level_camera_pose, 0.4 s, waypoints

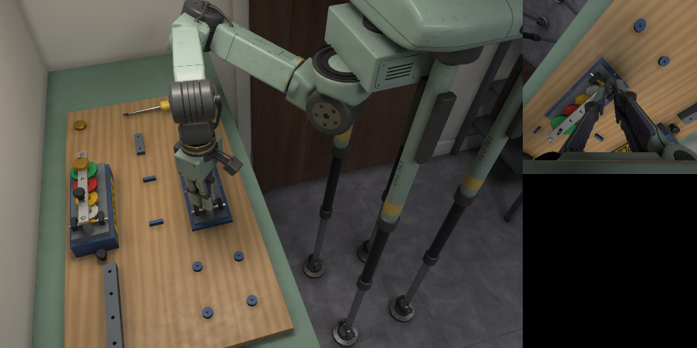R -111 694 562, -1 100 0, -45 -1 -89, 14. Base. Camera 791, 0 74 67, 100 -1 0
R472674390499600500455499411014 B500500500

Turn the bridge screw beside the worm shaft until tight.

R472674389500600500545500410014
